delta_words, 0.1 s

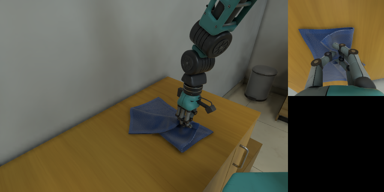R 132 431 475, -7 100 -5, -80 -9 -59, 2, tips 0 -8 123, 19 -1 121, 0 9 125, -19 -2 122. Camera 509, -2 55 84, 100 4 0

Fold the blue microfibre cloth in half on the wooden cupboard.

R right 12 down 11 away 8 tipnear 1 tipleft 1 close 2t500513494i500498499m500487495r500498499
